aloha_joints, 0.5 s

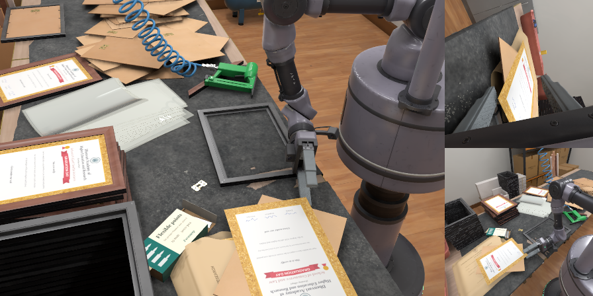R joints -33 79 121 69 96 -140, 133 371 55, -47 86 -21, -10 18 98, 72. Torso joints 149. Camera -76 1165 802, 38 -69 -62, -87 -50 2
[-0.579, 1.386, 2.106, 1.205, 1.681, -2.437, 0.65, 0.149]

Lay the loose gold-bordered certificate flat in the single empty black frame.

[-0.581, 1.366, 2.125, 1.221, 1.663, -2.427, 0.29, 0.149]
